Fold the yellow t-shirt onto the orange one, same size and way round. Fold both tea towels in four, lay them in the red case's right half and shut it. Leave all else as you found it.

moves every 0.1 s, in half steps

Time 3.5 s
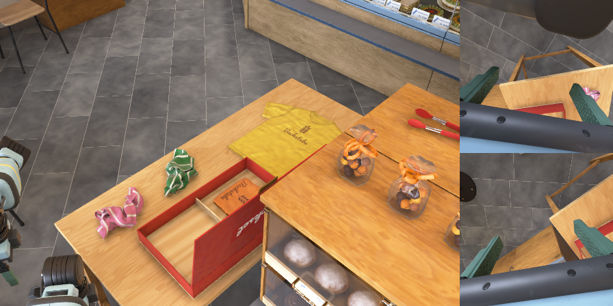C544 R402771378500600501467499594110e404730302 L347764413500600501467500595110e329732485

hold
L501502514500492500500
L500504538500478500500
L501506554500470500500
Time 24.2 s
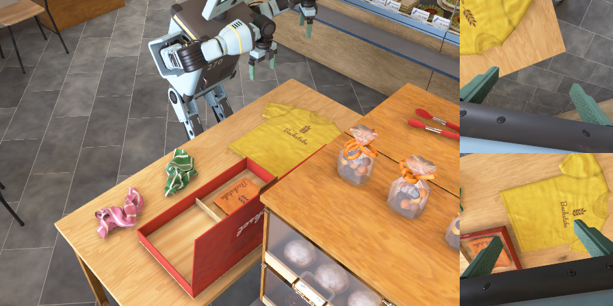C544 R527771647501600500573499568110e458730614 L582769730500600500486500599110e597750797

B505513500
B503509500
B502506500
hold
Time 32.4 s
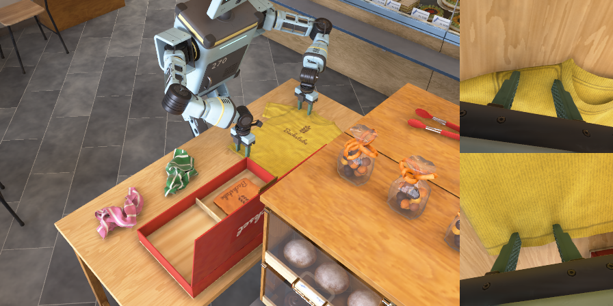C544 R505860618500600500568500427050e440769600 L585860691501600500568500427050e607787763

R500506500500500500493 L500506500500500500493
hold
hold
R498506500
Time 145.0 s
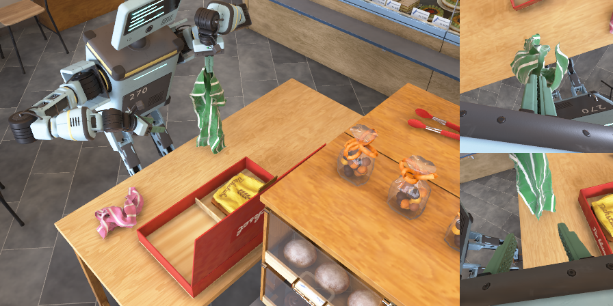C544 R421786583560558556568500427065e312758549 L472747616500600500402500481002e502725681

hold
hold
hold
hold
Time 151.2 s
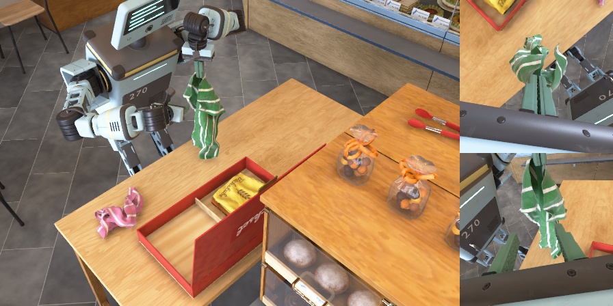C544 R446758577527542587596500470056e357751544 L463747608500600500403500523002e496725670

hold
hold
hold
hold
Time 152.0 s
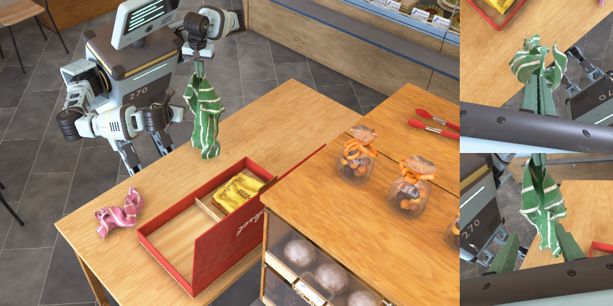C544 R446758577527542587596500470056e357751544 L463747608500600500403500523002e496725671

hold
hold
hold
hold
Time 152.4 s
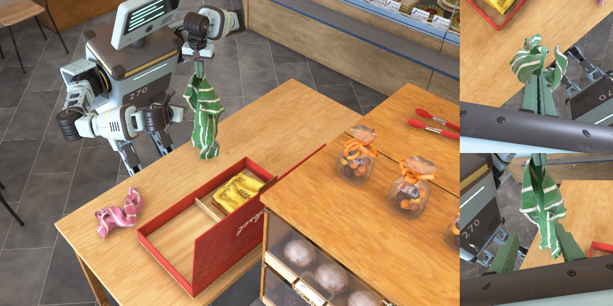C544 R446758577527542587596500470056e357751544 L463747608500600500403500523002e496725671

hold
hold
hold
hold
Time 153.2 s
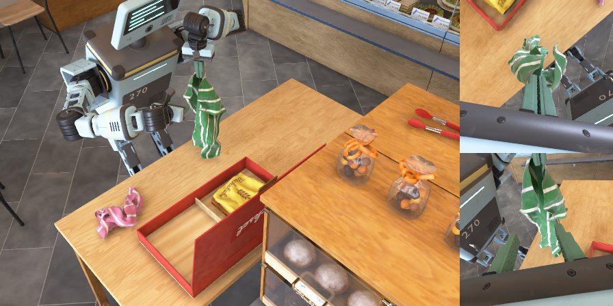C544 R446758577527542587596500470056e357751544 L463747608500600500403500523002e496725670

hold
hold
hold
hold
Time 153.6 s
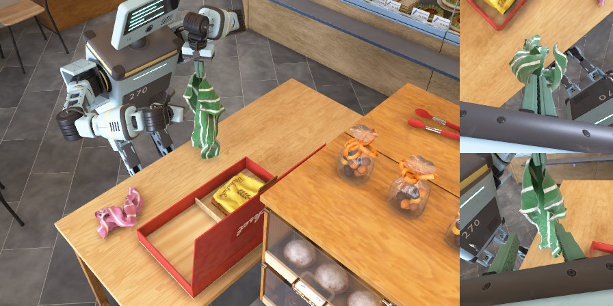C544 R446758577527542587596500470056e357751544 L463747608500600500403500523002e496725670

hold
hold
hold
hold
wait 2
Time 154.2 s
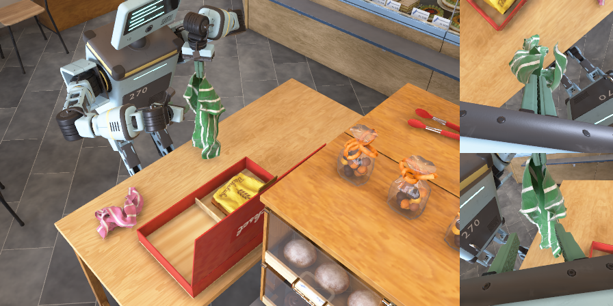C544 R446758577527542587596500470056e357751544 L463747608500600500403500523002e496725670

hold
hold
hold
hold
R500502508504496506497 L496500504
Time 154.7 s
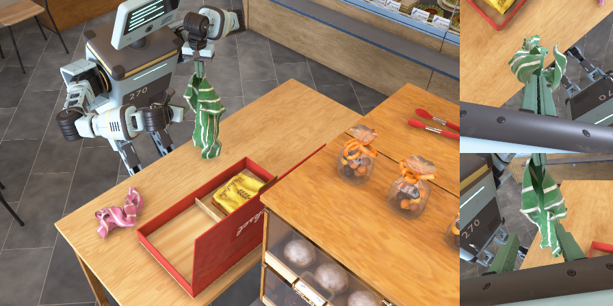C544 R446758577526542587596500471056e357751544 L463747608500600500403500523002e496725670

R501502514507492510495 L494500508
R503504518509490511500 L493500510
R501502518509490511500 L493500510
R501502518509490511500 L492498508
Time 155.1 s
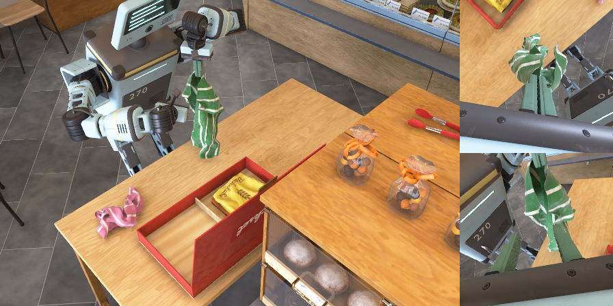C544 R446758581517538591597510478051e362752545 L462747610500600500403500523002e497725671

R501502518509490513495 L492498508
R501504518509490513500 L491500510
R503504518509490511500 L491500510
R503504518509490511500 L492500508
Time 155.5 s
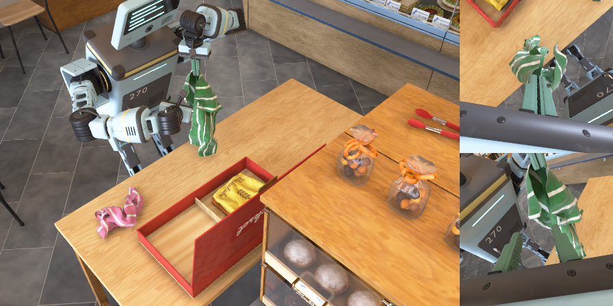C544 R446759585506532594597520487046e367754546 L460747612500600500403500523002e497725672

R501502516509490511496 L492500508
R501502516509490513500 L493500510
R501502518509490513497 L493500510
R503502518509490511500 L491500510e498492508
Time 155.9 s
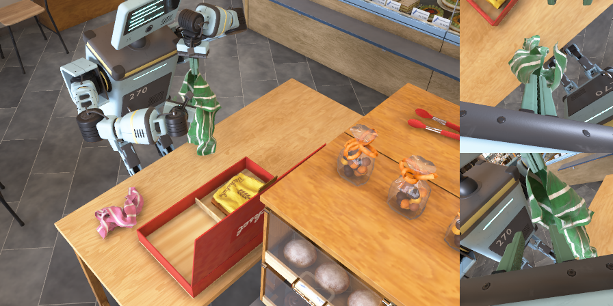C544 R447759589497526597595529496039e372755547 L458747613500600500403500523002e497725673

R501502516509490511500e522504507 L492500508
R501502516509490511500 L492500508
R501500516509492511496 L491498510
R503506516509492513500 L493502510
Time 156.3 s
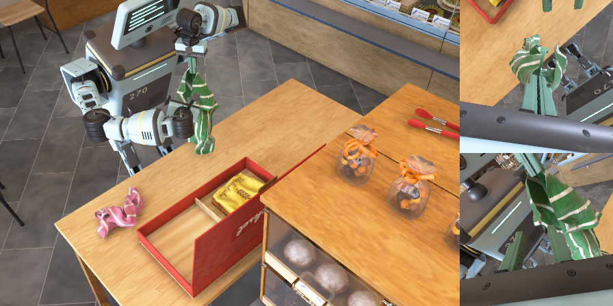C544 R447760592488518598593537504035e377757549 L456747615500600500403500523002e497724674

R503502516509490513497 L494498508
R503502516509490511500 L492498508
R501502516509490511500 L492500508
R499500510
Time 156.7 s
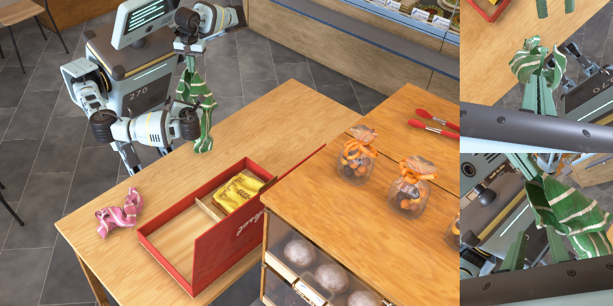C544 R447760595480511597589544513032e382760551 L455747617500600500403500523002e497723675

hold
hold
hold
L500500502
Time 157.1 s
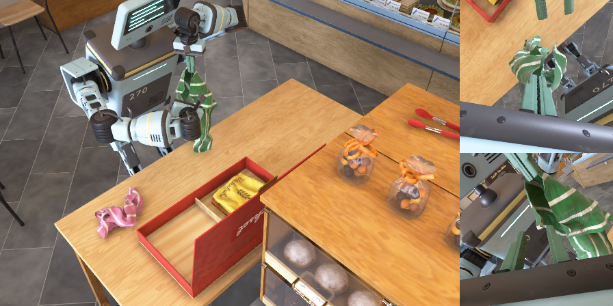C544 R447760596480510597589544514032e382760551 L455747617500600500403500523002e497723675

hold
hold
hold
hold
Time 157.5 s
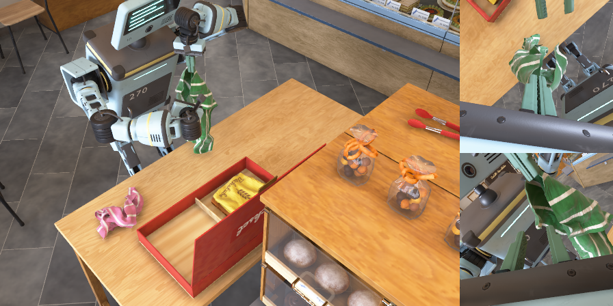C544 R447760596480510597589544514032e382760551 L455747617500600500403500523002e497723675

hold
hold
hold
hold
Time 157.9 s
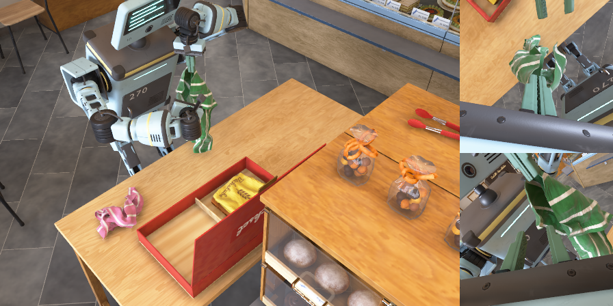C544 R447760596480510597589544514032e382760551 L455747617500600500403500523002e497723675

hold
hold
hold
hold
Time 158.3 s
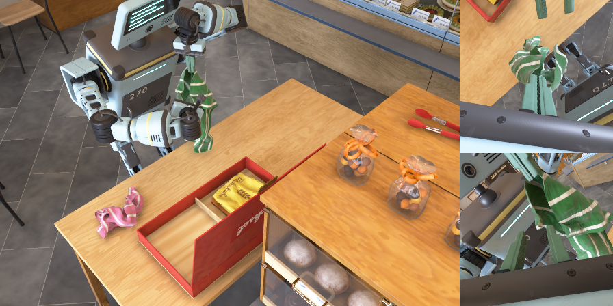C544 R447760596480510597589544514032e382760551 L455747617500600500403500523002e497723675

hold
hold
hold
hold
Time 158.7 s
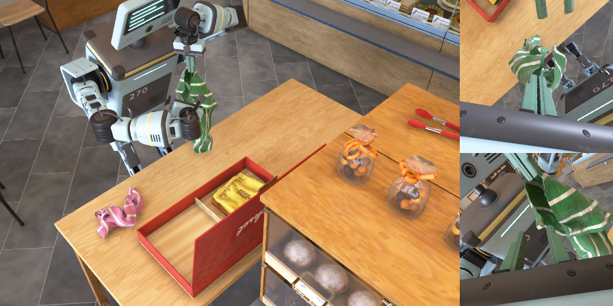C544 R447760596480510597589544514032e382760551 L455747617500600500403500523002e497723675

hold
hold
hold
hold
hold
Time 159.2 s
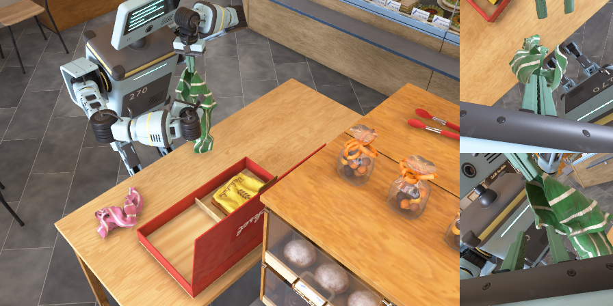C544 R447760596480510597589544514032e382760551 L455747617500600500403500523002e497723675

R499502510
R497504522
R495504526
R495504526
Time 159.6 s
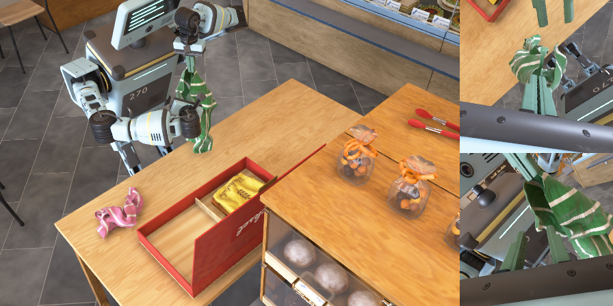C544 R447761599480510597589544514032e381760550 L455747617500600500403500523002e497723675

R495504526
R495506526
R495506524e494494498
R495504524
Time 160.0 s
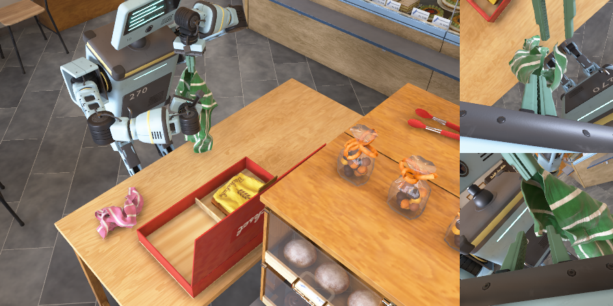C544 R445762605480510597589544514032e380760550 L455747617500600500403500523002e497723675

R495502526
R495504526
R495504524
R497504524
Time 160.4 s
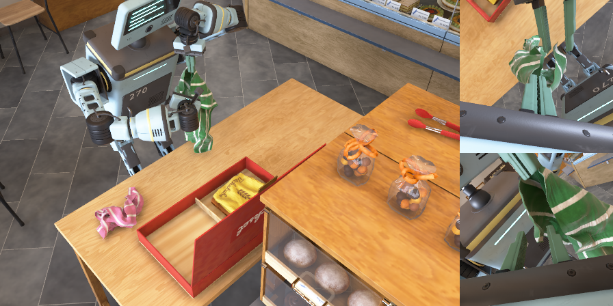C544 R444763610480511597589544514032e379760549 L455747617500600500403500523002e497723675

hold
R500502504
hold
R500500500500500500490
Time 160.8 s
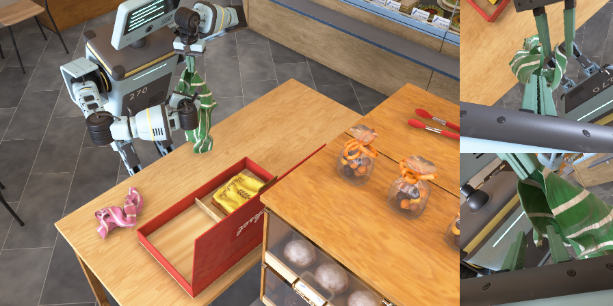C544 R444763612480511597589544514032e379760549 L455747617500600500403500523002e497723675

hold
hold
hold
R500500500500500500489
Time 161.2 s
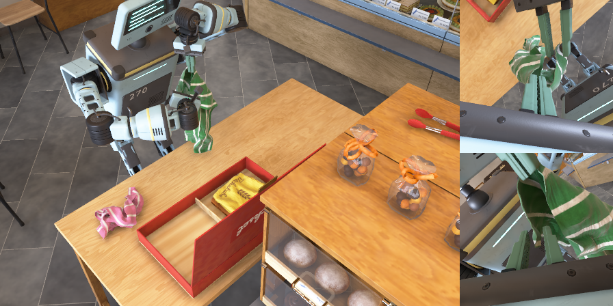C544 R444763612480511597589544514015e379760549 L455747617500600500403500523002e497723675

hold
hold
hold
R500500500500500500495
R500500500500500500495
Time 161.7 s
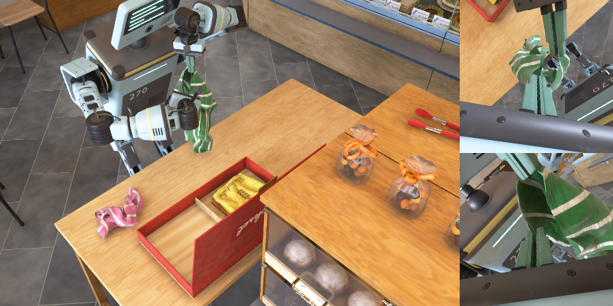C544 R444763612480511597589544514002e379760549 L455747617500600500403500523002e497723675

hold
hold
hold
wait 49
R498500496
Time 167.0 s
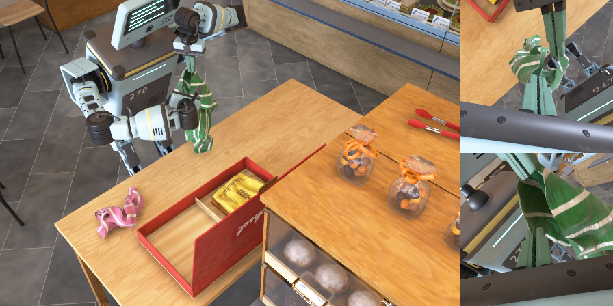C544 R444763612480511597589544514002e379760549 L455747617500600500403500523002e497723675

R498498492
R499496490
R499496490
R499496490
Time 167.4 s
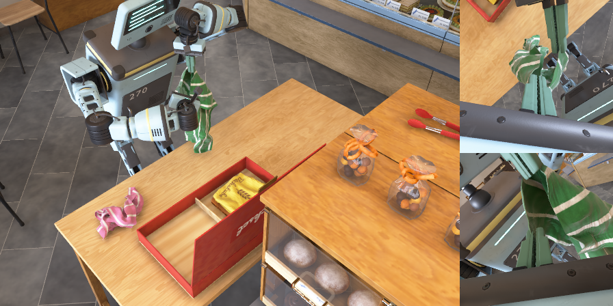C544 R444762610480511597589544514002e378760549 L455747617500600500403500523002e497723675

R499498490
R499498490
R499498490
hold
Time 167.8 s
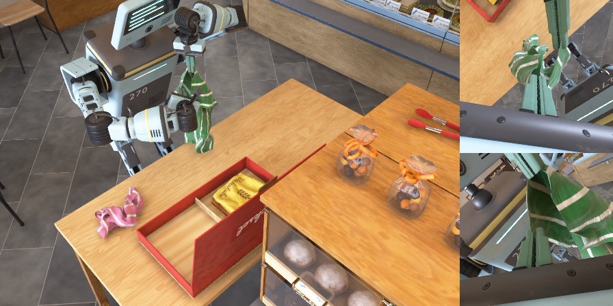C544 R443762608480510597589544514002e378760549 L455747617500600500403500523002e497723675

hold
hold
hold
hold
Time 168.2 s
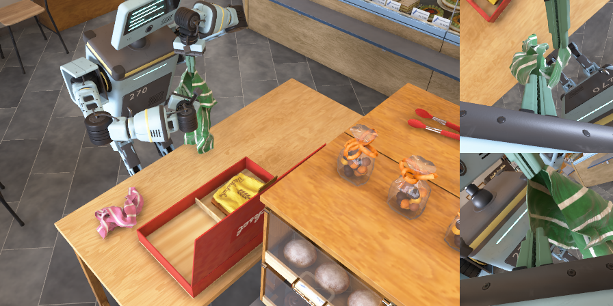C544 R443762608480510597589544514002e378760549 L455747617500600500403500523002e497723675

hold
hold
hold
hold
